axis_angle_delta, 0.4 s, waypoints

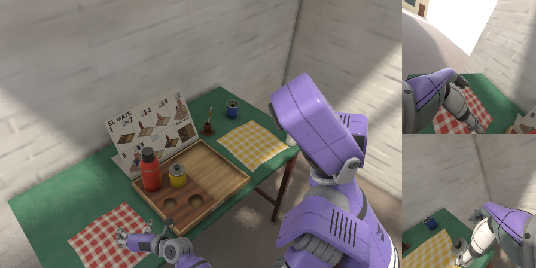R 139 -610 150, 79 16 -59, 19 -98 0, 86, tips 15 -4 124, 21 97 125, 4 97 125, -12 98 122. L 607 223 172, 61 -62 -50, -71 -70 1, 95, tips 15 8 124, 21 -102 126, 4 -102 126, -12 -102 122. Base. Camera 166 655 1154, 29 -67 -68, -91 -40 0

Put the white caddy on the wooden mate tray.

right position: 6.4 0.8 -8.6; rotation: 0.10 -0.50 -0.86 2.0; thumb: 0.0 0.0 0.0; index: 0.0 0.0 0.0; middle: 0.0 0.0 0.0; ring: 0.0 0.0 0.0
left position: 0.0 0.0 0.0; thumb: 0.0 0.0 0.0; index: 0.0 0.0 0.0; middle: 0.0 0.0 0.0; ring: 0.0 0.0 0.0
